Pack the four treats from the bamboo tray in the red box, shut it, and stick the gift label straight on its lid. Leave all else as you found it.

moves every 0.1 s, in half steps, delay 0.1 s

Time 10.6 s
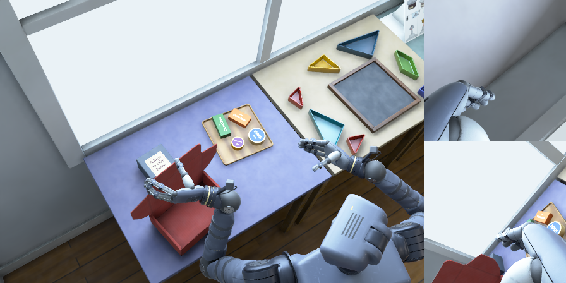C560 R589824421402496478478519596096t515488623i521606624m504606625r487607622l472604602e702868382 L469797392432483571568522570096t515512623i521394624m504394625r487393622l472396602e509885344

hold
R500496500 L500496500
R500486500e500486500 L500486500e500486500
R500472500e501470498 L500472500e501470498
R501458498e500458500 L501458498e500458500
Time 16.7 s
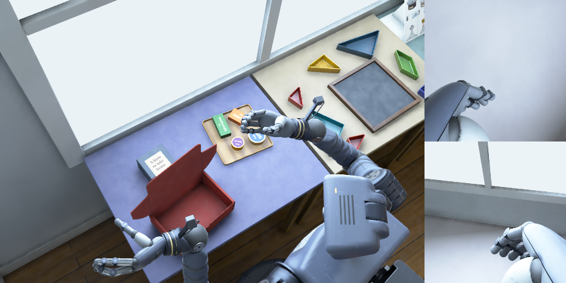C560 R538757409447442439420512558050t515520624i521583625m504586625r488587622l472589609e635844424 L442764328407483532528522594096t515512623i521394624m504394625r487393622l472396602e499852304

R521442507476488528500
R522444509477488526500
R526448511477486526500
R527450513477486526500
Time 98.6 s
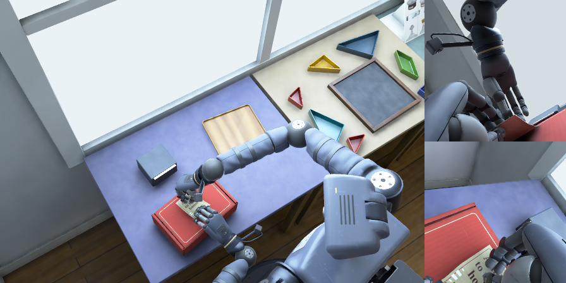C560 R487872399510597478406516530005t514537624i521557625m504556625r488557622l473559609e579809433 L499869388437547562535588468000t515458623i521447625m504447624r488450621l473448609e493848286

R501520498
R500518500
R502516501t501500500
R504512499
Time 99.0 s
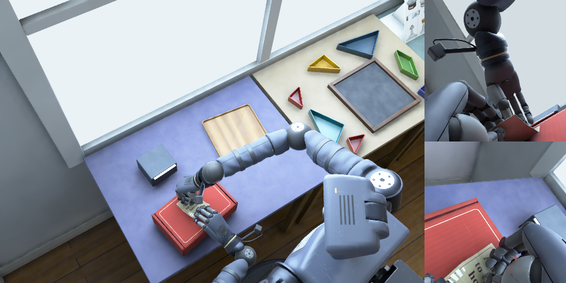C560 R486875398510597479406516530004t514537624i521557625m504555624r488556621l473559609e579812432 L499869388437547562535588468000t515459623i521448624m504446624r488450621l473448609e493848286

R504512499m500501501r500502501
hold
R504512499m500502502
Rr499503501
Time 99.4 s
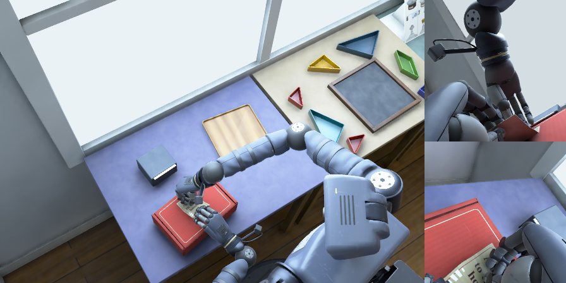C560 R486876398509597479406515530003t515538624i521557625m504555624r488555621l473559609e579812432 L499869388437547562535588468000t515459623i521448624m504446624r488450621l473448609e493848286

Rm499503502 Lt500496499i499504498
Rr499504501 Lt500499500i500501500m500501500
Rr500504502 Lt500501500i500499500m500499500r500499500l500499500
Rm500504503r500504502 Lt500502500i500498500m500498500r500497500l500497500
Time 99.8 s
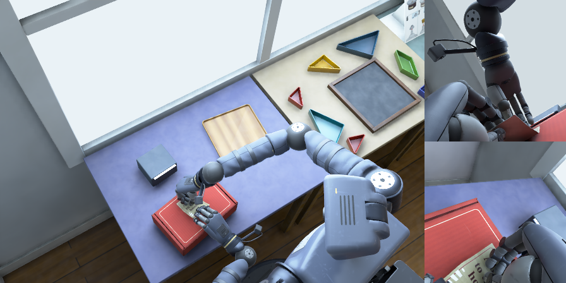C560 R486876398509597479406515530003t515538624i521557625m504555624r487556621l473559609e579812432 L499869388437547562535588468000t515459623i521447625m504446625r488450621l473448609e493848286

Lt500503500i500496500m500496500r500496500l500496500
Rm500505503 Lt500504500i500495500m500495500r500495500l500495500
Rr499504502 Lt500509501i500492501m500492501r500488500l500489500
Rr499505502 Lt501511501i500493501r500490500
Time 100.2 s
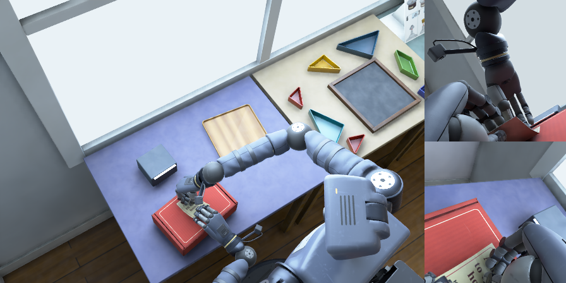C560 R486876398509597479406515530003t515537624i521557625m504555624r488556621l473559609e579812432 L499869388437547562535588468006t514463623i521443625m504442624r488445621l473443609e492848286

Rm499506503 Lt501511501r500492500l500492500
Lt501508501i500497500m500498500
Lt501505501
Rm500506504 L500504500
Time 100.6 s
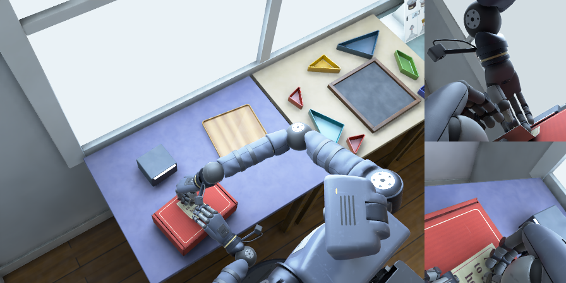C560 R486875398509597479406515530004t515537624i521557625m504555625r487556621l473559609e579812432 L499869388437547562535588468024t515475624i521436625m504436625r488436621l473434609e493848286

Rr500505502 L503504499
Rm500507504 L503504497t501499500
L503502497t501498499
L503500497t501497499
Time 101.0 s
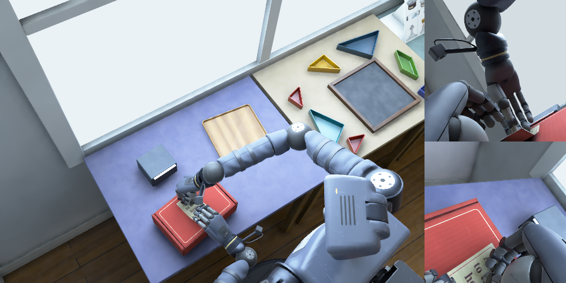C560 R487875398509597479406515530004t515537624i521557625m504555625r488557621l473559609e579812432 L500870387437547562535588468026t515476625i521436625m504436625r488436621l473433609e493848286

Rm500508504r499505502 L503500497t501496499
L506500496
L506500494t500496500
Rm499509504 L506498494
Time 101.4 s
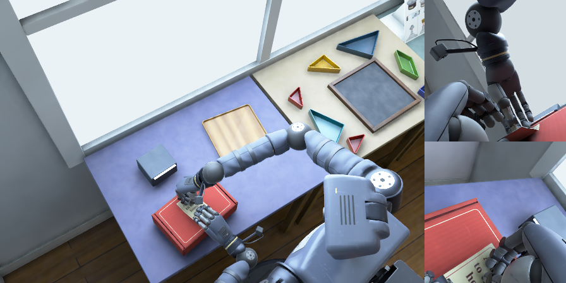C560 R486875398509597479406515530003t515537624i521557625m504555625r488557621l473559609e579812432 L500870386437547562535588468023t516474624i521436625m504436625r488436621l473433609e493848285

L506498494t500497500
Rm499510504
L506500496t499497499
L506500496
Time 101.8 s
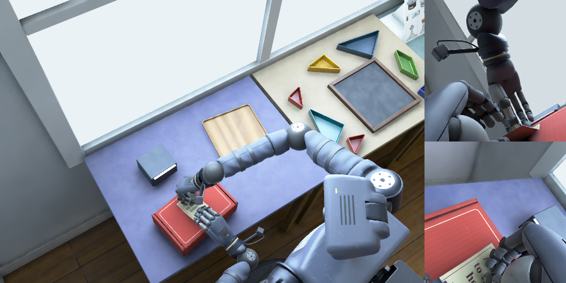C560 R487875398509597479406515530003t515537624i521557625m504555625r487557621l473559609e579812432 L501870386437547562535588468022t516472625i521436625m504436625r488436621l473433609e493848285

Rm499511504 L506500496
Rr500506503 L506498496
hold
hold
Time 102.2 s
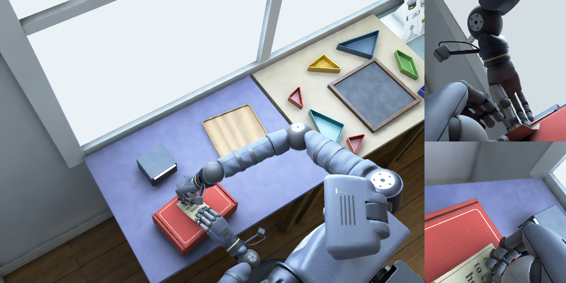C560 R487875398509597479406515530004t515537624i521557625m504556625r488557622l473559609e579812432 L502870385437547562535588468019t515470624i521436625m504436625r488436621l473433609e494848284

Rm500510504 L497502501t500501500
Rr499505502
Rr499505502
hold
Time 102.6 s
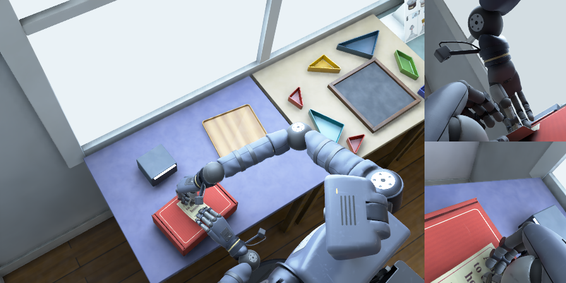C560 R487875398509597479406515530004t515537624i521557625m504557625r488557622l473559609e579812432 L502870385437547562535588468020t515470624i521436625m504436625r488436621l473433609e494848284

hold
L497502503
L495502503
Rr499505501
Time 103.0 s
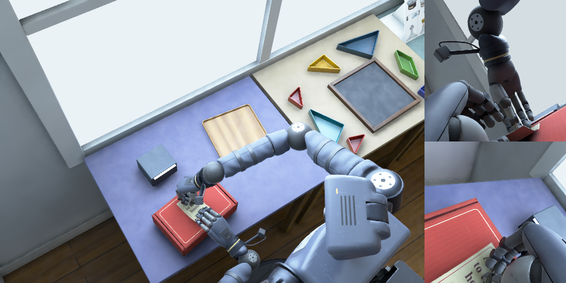C560 R487875398509597479406515530004t515537624i521557625m504557625r488557622l473559609e579812432 L502870385437547562535588468020t515470624i521436625m504436625r488436621l473433609e494848284

hold
Rr499504501
Rm499509504
L501500498t500509500i500491500m500491500r500491500l500491500
L504496493
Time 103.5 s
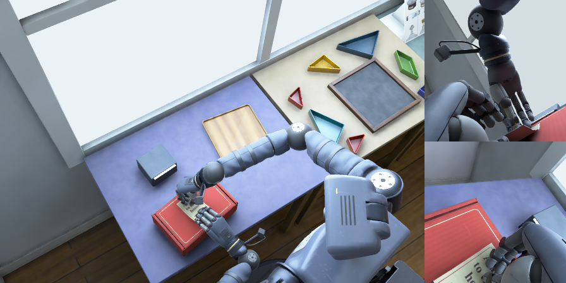C560 R487875398509597479406515530004t515537624i521557625m504556625r487558621l473559609e579812432 L502870385437547562535588468020t515471624i521436625m504436625r488435621l473433609e494848284

L508492482498502499500
L510486470495504496500
Rr500503502 L502486463488508492500
L488494467479514487500e459456457
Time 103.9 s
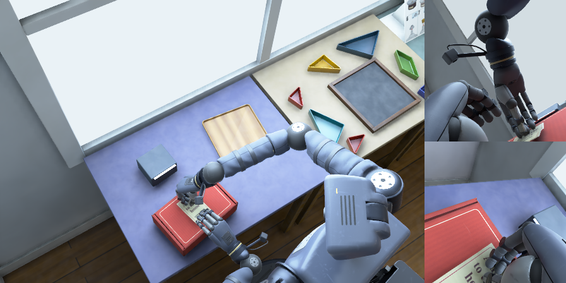C560 R487875398509597479406515530004t515537624i521557625m504556625r487558621l473559609e579812432 L504867380439550562536587465038t515479624i521427625m504427625r488427621l473425609e493847281

Rm500509505 L476500471474518483500e449442456
L471502474473518481500e449434456
L470502476472518482500
L471502478472520482500
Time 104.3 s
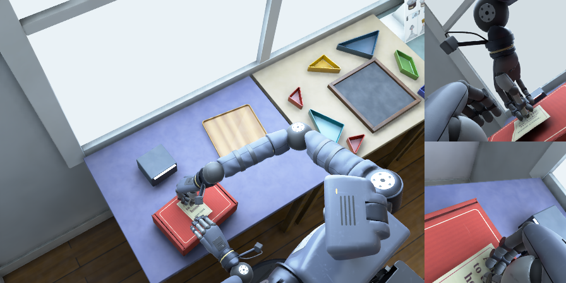C560 R487875398509597479406515530004t515537624i521557625m504556625r487557622l473559609e579812432 L500868373454568557540573445038t515479624i521427625m504427625r488427621l473424609e483836271

Rr500503501 L471502478473520481500
L470504477472518482500
L471512480474516483500
L475526486480514485500
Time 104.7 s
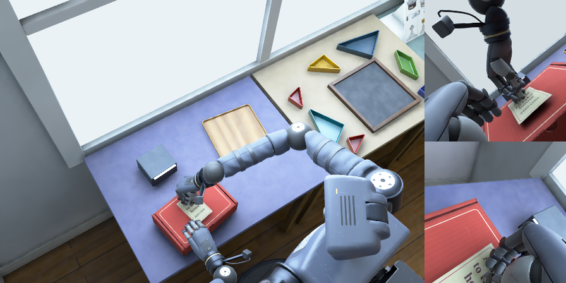C560 R487875398509597479406515530004t515537624i521557625m504556625r488557622l473559609e579812432 L494869367472584547539555426038t515479624i521427625m504427625r488427621l473424609e475820263

Rm499510504 L484536493487508489500
L490542499493504496500
Rm499511504 L495540503
L497534503
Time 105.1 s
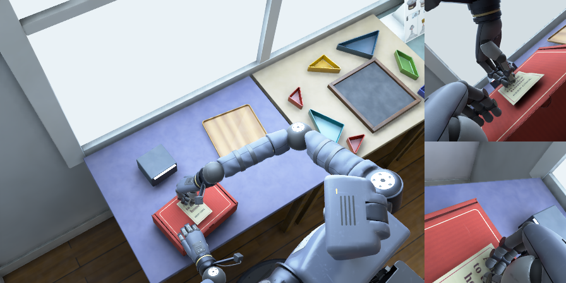C560 R487875398509597479406515530004t515537624i521557625m504556625r488557622l473559609e579812432 L492877366480589541538545419038t515479624i521427625m504427625r488427621l473424609e474815260

L499524502
Rr499502501 L499516502
L497514501
Rm500510504
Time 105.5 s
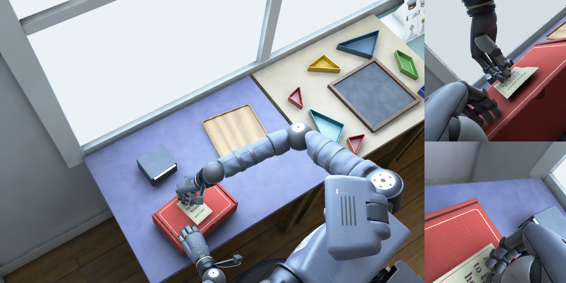C560 R487875398509597479406515530005t515537624i521557625m504557625r487558622l473559609e579812432 L492880366479589541538547420038t515479624i521427625m504426624r488427621l473424609e475817261

Lm501501501
Rr500501500
Lm501501502
R503516497
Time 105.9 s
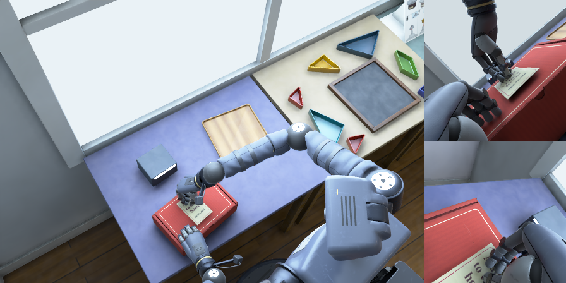C560 R487875398509597479406515530005t515537624i521557625m504557625r487558622l473559609e579812432 L492880366479588542537547420038t515479624i521427625m504426624r488427621l473424609e475818261

R509514492498502499500
R516514484500504500500e507502504
R524516472500504500500m500508504r500499500 Lm500500502
R531516464502506501500m500506503
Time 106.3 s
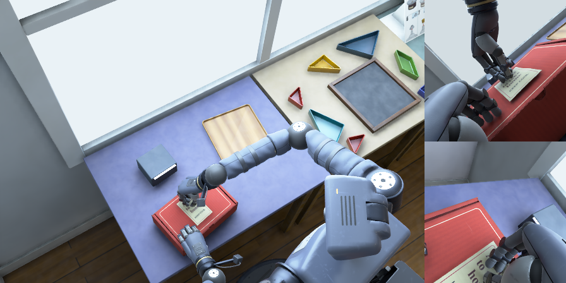C560 R488875396507598480406513532006t515537624i521557625m504560626r487559622l473559609e580811433 L491880366478588542537547420038t515479624i521427625m504427624r488427621l473424609e475818261

R536516461502506501500m500504503r500498500
R538518460503506499500
R539520458501506498500m500500502 Lm500500502
R539520458500508500500m500498502
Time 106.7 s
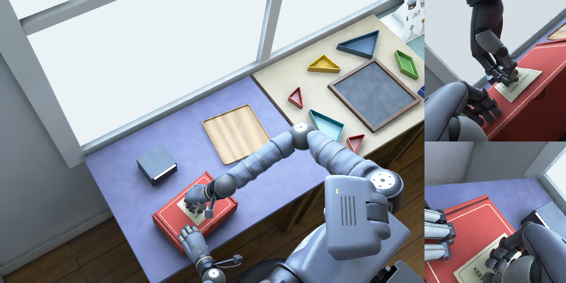C560 R495875389504599484407510536008t515537624i521557625m504563627r487557622l473559609e582813433 L492880366478588542537547420038t515479624i521427625m504427625r488427621l473424609e475818261

R537516464497508501500m500498501e511518497 Lm500499503
R531514476493506502500m500498501
R520512492487502502500
R513510504482502503500m500499501
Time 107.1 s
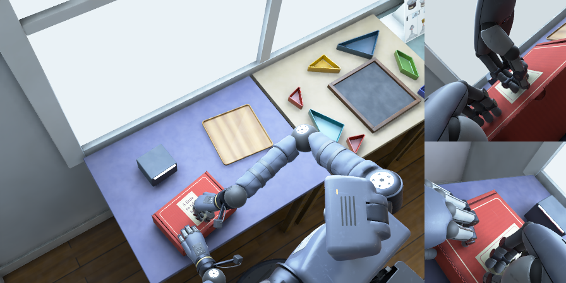C560 R501876382500598482409507540005t515537624i521557625m504558626r487557622l473559609e585817433 L492880366478588542537547420038t515479624i521427625m504427625r488427621l473424609e475817261

R510508508482502505500
R504506514484502505500m500501501
R495506522484502503500
R481506532489502503500m499502500
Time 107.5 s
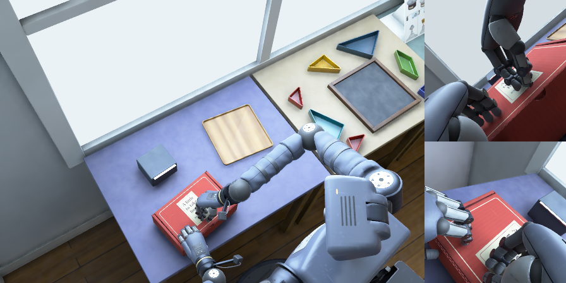C560 R502875383496595470409508540004t515537624i521557625m504556626r487556621l473559609e591819436 L492880366478588542537547420038t515480624i521427625m504426626r488427621l473424609e475817261

R467504544r500502500 Lm501499501
R459504548r500504501
R457504547r500505501e481480500
R460502546m500503501r500505502
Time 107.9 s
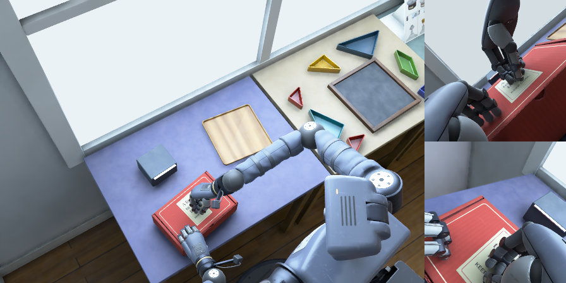C560 R495875391495594467409509540004t515537624i521557625m504555625r488554620l473559609e591818437 L491880366478588542537547420039t515480624i521427625m504426625r488427621l473424609e475817261

R459502548 Lm500500501
R463504536508498496500r499505502
R468506519520498492500
R473508504527498488500r499505502
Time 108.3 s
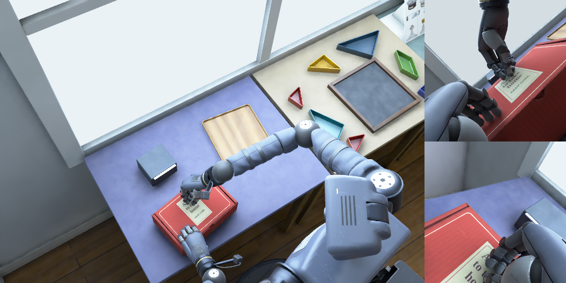C560 R488875399497596471409509540004t515537624i521557625m504556625r488556621l473559609e586814436 L491880366478588542537547420039t515480624i521427625m504426625r488427621l473424609e475817261

R475510498532498485500
R477510494535496484500m500504501
R479510493535496484500
R492508487527498490500r500499500e456484469
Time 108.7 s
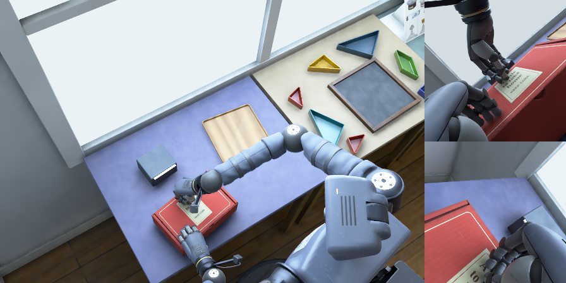C560 R483876399507600494409509540003t515537624i521554625m504555625r487560622l473559609e575810429 L492880366478588542537547420039t515480624i521427625m504426625r488427621l473424609e475817261

R512506475513498494500m500504502r500497499 Lm501501502
R531508464i500504502
R538510462i500503501r500498499
R540510462 Lm500501502
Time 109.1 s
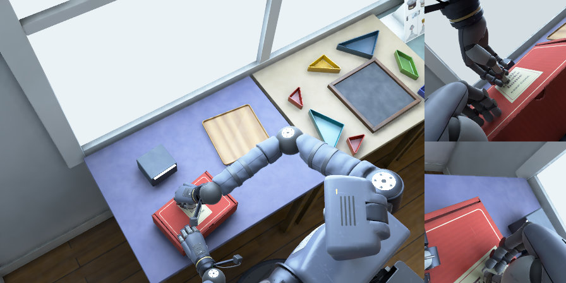C560 R486876394511599503409508540006t515537624i521557626m504559626r487558622l473559609e570808426 L491880366478588542537547420038t515480624i521427625m504427625r488427621l473424609e475817261

R541514457m500498499
R538512462m500497499e504506501
R537512464e502504501
R531512470
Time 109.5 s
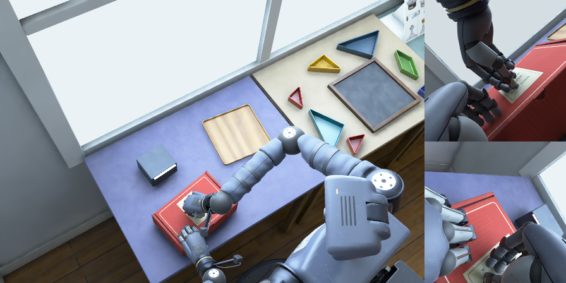C560 R494876386510599503409508540006t515537624i521560626m504557626r487557621l473559609e572810427 L492880366478588542537547420038t515480624i521427625m504427625r488427621l473424609e475817261

R524512478i501498500 Lm500499501
R514510488
hold
Ri500499500 Lm500499502
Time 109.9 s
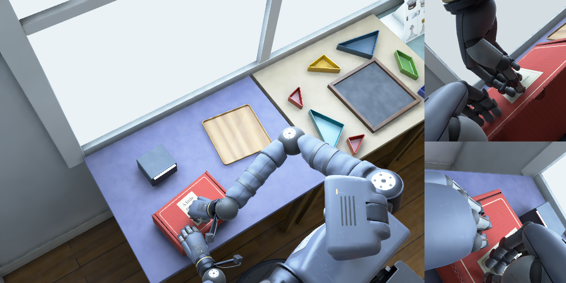C560 R498876382510599503409508540004t515537624i521556626m504557625r487557621l473559609e572810427 L492880366478588542537547420038t515480624i521427625m504427625r488427621l473424609e475818261

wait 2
R502500501501500498500t500492500i500509500m500508500r500508500l500507500 L497506501t500509500i500491500m500488502r500490500l500493500
R502486501t500483500i500518500m500515500r501513500l500512500 L497496501t500511501i500489500m500484502r500489500l500489500
R501462503t500476500i500528499m500519500r501519500l499519501 L497476501m500484501
R505442504t500474500i500527499m500521500r500521501l499524500 L498452499t500505500m500496499e489470496
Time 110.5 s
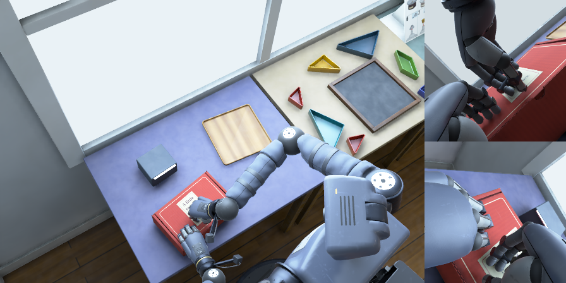C560 R498875381511599503409509540018t515530625i521564626m504563625r487564621l473565610e572810427 L491880366479589541538546420053t515486624i521420625m504417627r488419621l473418610e475817261

R524440516501500504500i500517500m500519500l500518499 L494440492m500502499
R546448534503502509500m500513500r500513500e542470545 L485438480m500504499
R565466553504502512500l501505498e567478558 L468450464m500503499
R579482562506502513500e586488560 L452464448502500501500
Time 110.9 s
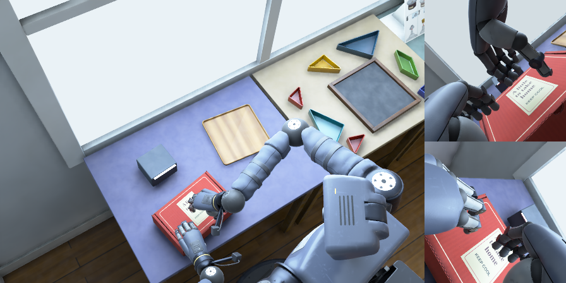C560 R503863385508600504409505541068t515506625i521590625m504587625r487585622l472588609e576804433 L489868364479589541538546419061t515491624i521416625m504414626r488416621l473413609e473809257

R584492565506504515500e598494555 L442470439
R584492565506504515500e606492549 L441472436
R582492565506502515500e612490543 L444476440
R583492563506502515500e617490534 L450480446502500501500
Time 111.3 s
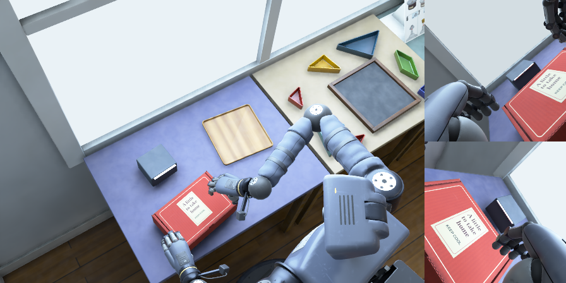C560 R520860399497600508410493543070t515504625i521590626m504589625r488589622l473591608e597802445 L478861352479589541538546420060t515491624i521416625m504416625r488416621l473413609e476791245

R581492562506504513500e620492525 L462486460
R574492558504504512500e618490513 L476490475
R553494543503502509500e591492505 L489496490
R533498528503500505500e559494500
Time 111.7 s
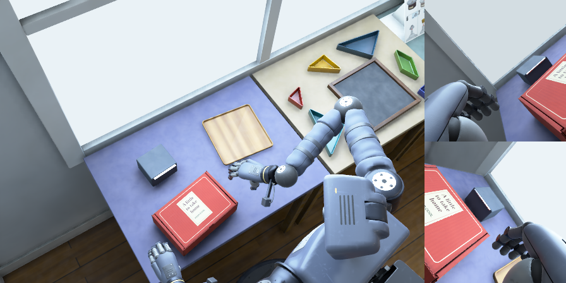C560 R536858413486598513412482544070t515504625i521590626m504589625r488589622l473591608e623799451 L470858343479588542537547420060t515491624i521416625m504416625r488416621l473413609e481780239

R515500513e527494500
hold
hold
hold
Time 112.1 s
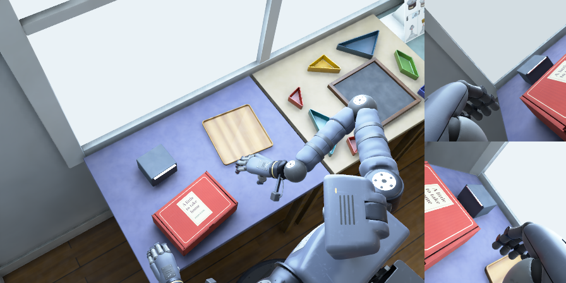C560 R541857416484598514413480544070t515504625i521590626m504589625r488589622l473591608e631798451 L469858343479588542538547420060t515491624i521416625m504416625r488416621l473413609e481779239

hold
hold
R500500500 L502500501
L503498499
hold
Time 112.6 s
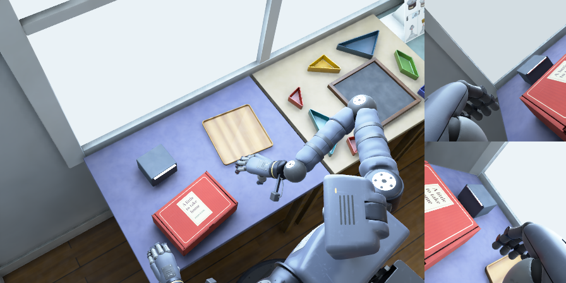C560 R541857416484598514413480544070t515504625i521590626m504589625r488589622l473591608e631798451 L469858343479588542538547420060t515491624i521416625m504416625r488416621l473413609e481779239

hold
hold
hold
hold
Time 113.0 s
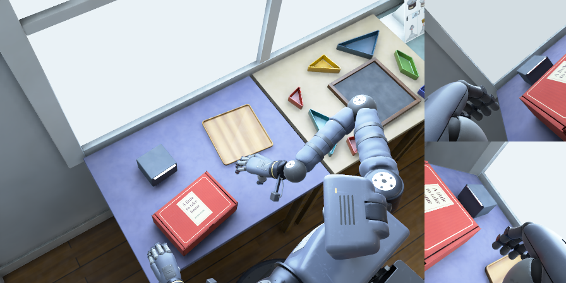C560 R541857416484598514413480544070t515504625i521590626m504589625r488589622l473591608e631798451 L470857343479588542538547420060t515491624i521416625m504416625r488416621l473413609e481779238

hold
hold
hold
hold
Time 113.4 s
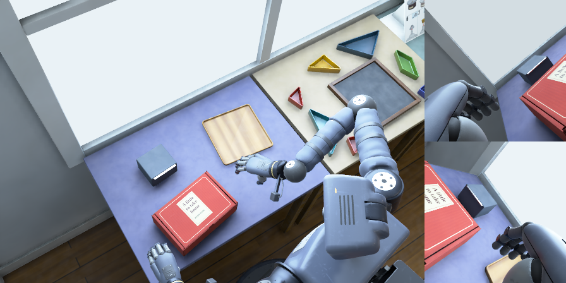C560 R541857416484598514413480544070t515504625i521590626m504589625r488589622l473591608e631798451 L470857343479588542538547420060t515491624i521416625m504416625r488416621l473413609e481779238

done
